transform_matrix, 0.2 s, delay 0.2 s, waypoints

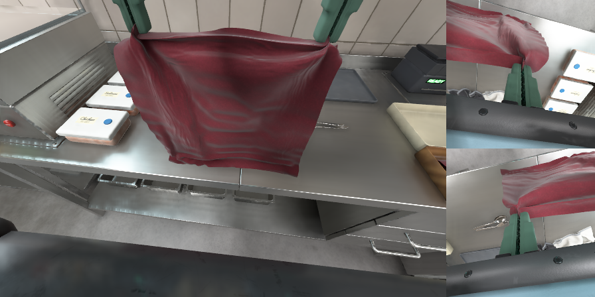R 432 -92 330, 4 0 -100, -1 100 0, 2. L 437 138 331, 4 0 -100, 1 100 0, 2. Base. Head 6 53. Camera 198 7 394, 60 6 -79, 10 -100 0
right matrix: -0.999 -0.008 0.041 0.432 -0.007 1.000 0.002 -0.092 -0.041 0.002 -0.999 0.330; gripper: 0.002
left matrix: -0.999 0.010 0.037 0.437 0.010 1.000 -0.004 0.138 -0.037 -0.003 -0.999 0.331; gripper: 0.002
base: 0.000 0.000 0.000
head: 0.098 0.918

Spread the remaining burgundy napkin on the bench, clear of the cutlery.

right matrix: -0.999 -0.008 0.045 0.427 -0.007 1.000 0.002 -0.088 -0.045 0.002 -0.999 0.305; gripper: 0.000
left matrix: -0.999 0.013 0.042 0.436 0.013 1.000 0.001 0.143 -0.042 0.002 -0.999 0.306; gripper: 0.000
base: 0.000 0.001 0.000
head: 0.096 0.918
